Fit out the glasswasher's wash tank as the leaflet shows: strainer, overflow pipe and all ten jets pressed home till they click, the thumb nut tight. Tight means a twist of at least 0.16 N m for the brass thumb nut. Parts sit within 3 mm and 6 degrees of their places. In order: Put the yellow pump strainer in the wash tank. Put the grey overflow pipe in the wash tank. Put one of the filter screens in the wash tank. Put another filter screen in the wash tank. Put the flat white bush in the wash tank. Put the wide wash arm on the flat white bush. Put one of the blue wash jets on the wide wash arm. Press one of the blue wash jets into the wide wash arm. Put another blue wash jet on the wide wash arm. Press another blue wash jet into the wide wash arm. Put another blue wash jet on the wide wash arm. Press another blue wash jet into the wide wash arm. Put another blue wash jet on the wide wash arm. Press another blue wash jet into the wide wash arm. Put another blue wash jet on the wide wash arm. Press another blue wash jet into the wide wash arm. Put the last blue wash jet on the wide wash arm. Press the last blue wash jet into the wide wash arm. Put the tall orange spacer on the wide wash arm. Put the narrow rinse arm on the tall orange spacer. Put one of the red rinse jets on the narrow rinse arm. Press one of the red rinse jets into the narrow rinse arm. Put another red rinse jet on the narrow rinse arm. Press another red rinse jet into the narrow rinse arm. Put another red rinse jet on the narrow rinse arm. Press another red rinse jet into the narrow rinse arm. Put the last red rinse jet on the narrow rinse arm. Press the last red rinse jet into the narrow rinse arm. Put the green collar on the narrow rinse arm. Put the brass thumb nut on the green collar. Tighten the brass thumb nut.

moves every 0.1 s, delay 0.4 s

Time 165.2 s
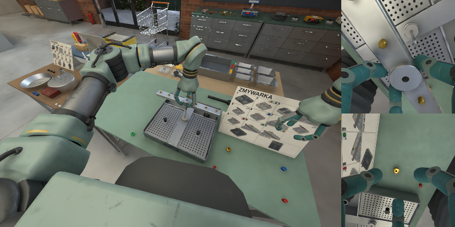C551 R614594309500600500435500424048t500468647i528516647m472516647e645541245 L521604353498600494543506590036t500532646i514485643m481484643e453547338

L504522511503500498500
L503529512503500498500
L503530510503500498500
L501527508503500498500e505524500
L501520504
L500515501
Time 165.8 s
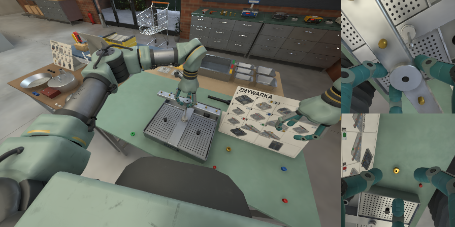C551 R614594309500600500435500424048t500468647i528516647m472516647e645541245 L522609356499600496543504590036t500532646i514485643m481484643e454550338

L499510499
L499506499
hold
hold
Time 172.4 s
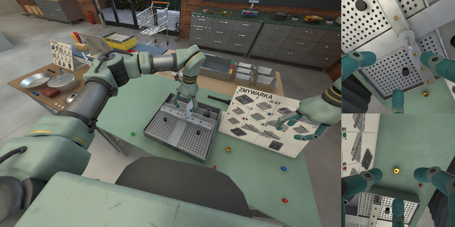C551 R615594309500600500435500424048t500468647i528516647m472516647e645541245 L522610355501600499543501590066t500541647i535480646m465479646e454552338

B491456486
B490450484
B489446483
B488442481
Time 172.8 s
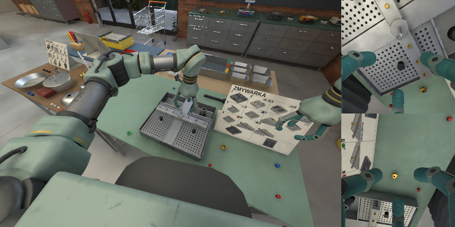C551 R615594309500600500434500424048t500468647i528516647m472516647e646541244 L523610355501600499543500590066t500541647i535480646m465479646e454552338

B487438480
B486435479
B486434478
B486433478
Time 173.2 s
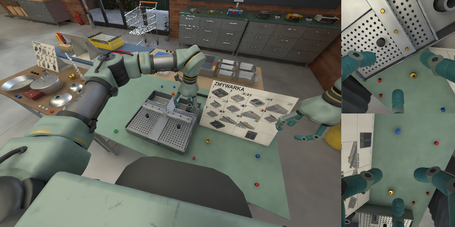C551 R615594309500600500434500424048t500468647i528516647m472516647e648541242 L522610355501600499543501590066t500541647i535480646m465479646e457552337

B486433478
B486434479
B487437480
B488441481
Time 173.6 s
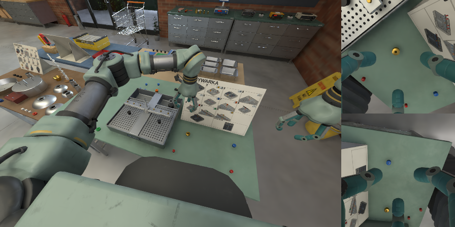C551 R615594309500600500435500424048t500468647i528516647m472516647e648541242 L522610355501600499543501590066t500541647i535480646m465479646e457552337

B489445482
B490450483
B491455485
B492462488
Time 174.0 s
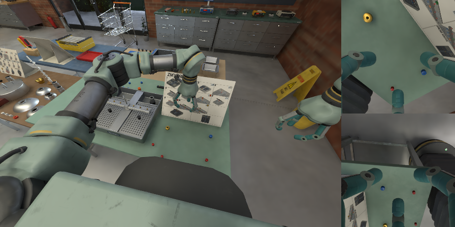C551 R614594309499600500435500424048t500468647i528516647m472516647e644541245 L521610355501600499543501590066t500541647i535480646m465479646e452552339

B493468490
B495476492
B497484495
B499492498
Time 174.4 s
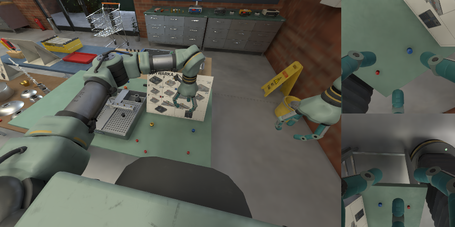C551 R614594309499600500435500424048t500468647i528516647m472516647e645541244 L521610355501600499543501590066t500541647i535480646m465479646e453552338

hold
hold
hold
hold
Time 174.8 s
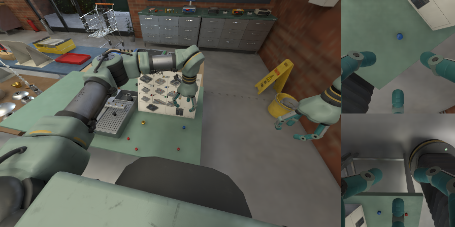C551 R613594309499600500435500424048t500468647i528516647m472516647e643541246 L521610355501600499543501590066t500541647i535480646m465479646e451552339

hold
L501507498
L500517499
R497498500 L499532499
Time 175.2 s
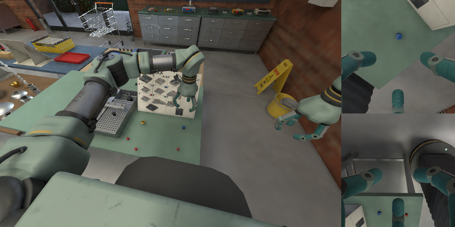C551 R614594309500600500435500424048t500468647i528516647m472516647e645541245 L522611355501600499543501590066t500541647i535480646m465479646e453552338

L499543499500501500500t500496500i497502500m503502500
L501555497t500488500i490506500m510506500
L503562497501501500500t500488500i490506500
L503564496501501500500t500489500i490506500m510506500
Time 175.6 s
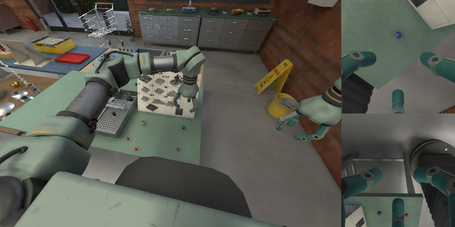C551 R614594309500600500434500424048t500468647i528516647m472516647e644541245 L522614355501600499543501590066t500541647i535480646m465479646e453555339

L503560497t500495500i496502500m504502500
L502552497501501500500t500497500i496502500m504502500
L501544498t500497499i497502499m503502499
L501533498501501500500t500493498i491505497m508505497
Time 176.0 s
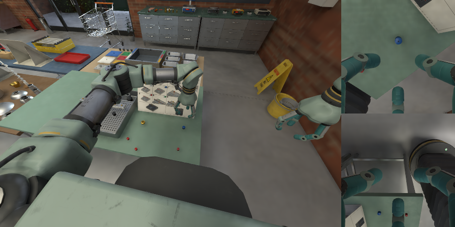C551 R614594309500600500435500424048t500468647i528516647m472516647e645541245 L523632354500600499544501590043t500529647i526485647m474485646e455566337

L500524498t500498500i498501500m501501500
Lt500496499i495503499m505503499
L499506499t500504501i504498502m497498502
Li503498501
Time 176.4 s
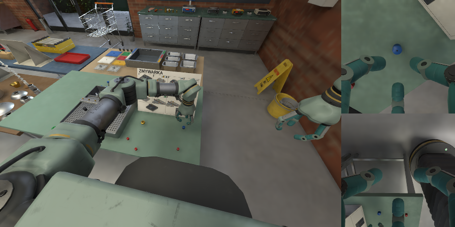C551 R614594309500600500434500424048t500468647i528516647m472516647e644541245 L524646354500600499544500590035t500525646i522487646m478487646e457575335

hold
hold
hold
L497503498
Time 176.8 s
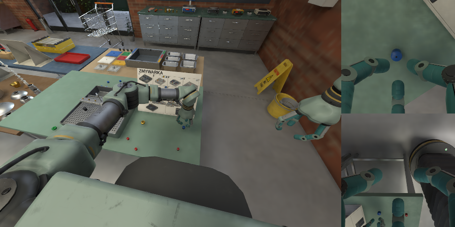C551 R614594309500600500435500424048t500468647i528516647m472516647e644541245 L524651354500600500545500589032t500524646i520488646m479488646e457578335

L496509498
L496518498
L497524498
L498524499
L498521499
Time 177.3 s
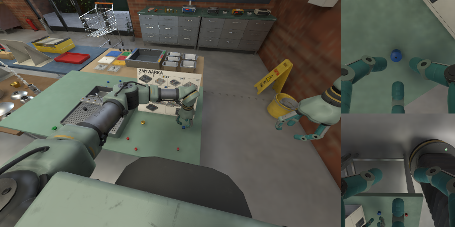C551 R614594309500600500435500424048t500468647i528516647m472516647e644541245 L524651354500600500545500589035t500525646i522487646m478487647e457578334

L498516499
L499511499t500496500i497502500m503502500
L499508499i496502500m504503500
L499505499t500496500i496502500
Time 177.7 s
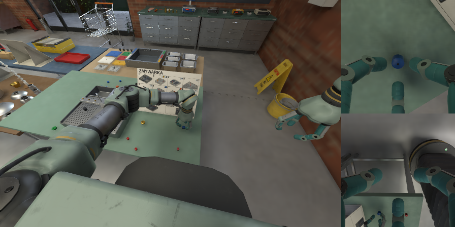C551 R614594309500600500435500424048t500468647i528516647m472516647e644541245 L524659354500600500545500589035t500525646i522487646m478487647e458583333

Lt500496500i496502500m504503500
Lt500496500i496503500m504502500
Lt500496500i496502500m504502500
Lt500496500i496502500m504502500
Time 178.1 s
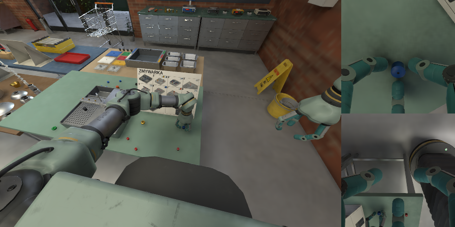C551 R614594309500600500435500424048t500468647i528516647m472516647e644541245 L523662354500600500545500589029t500522646i519489647m481489647e458585332

Lt500496500i496502500m504502500
Lt500498500i498501500m504502500
Lt500497498i495503497m505503497
Lt500493496i490506494m510506494
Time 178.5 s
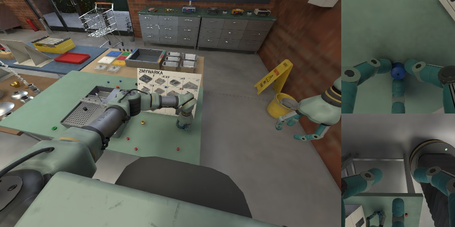C551 R614594309500600500434500424048t500468647i528516647m472516647e644541246 L524663354500600500545500589020t500518646i515491646m485491646e459585332

Lt500489494i485509491m515508491
Li486508492m514508492
L498498499
L496491499500501500500
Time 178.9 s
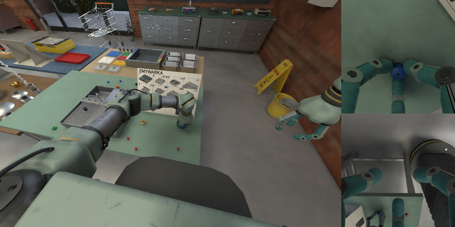C551 R614594309500600500435500424048t500468647i528516647m472516647e644541246 L524663354500600500545500589016t500516646i514492646m487492646e459585332

L491482501500503500500
L477476505500508500500
L461474510500514500500e463483507
L444476514500519500500
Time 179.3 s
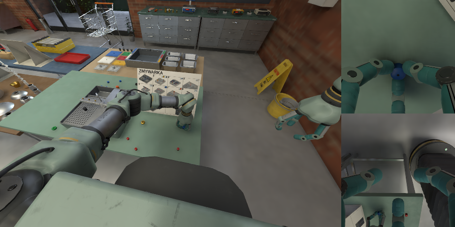C551 R614594309500600500435500424048t500468647i528516647m472516647e644541245 L523663354500600500545500589015t500515646i513493646m487493646e458585332

L435477517500523500500
L429478518500525500500
L428479519500526500500
L427479519500526500500
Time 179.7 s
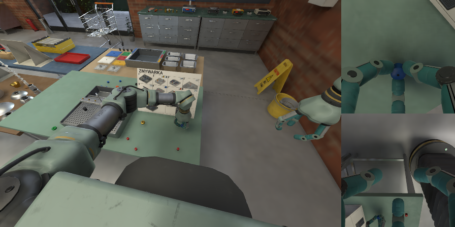C551 R614594309500600500435500424048t500468647i528516647m472516647e644541245 L517657356500600500552500585015t500515646i513493646m487493646e449580334

L427479519500526500500
L427479518499525500500
L427480518499526500500
L427479519499526500500
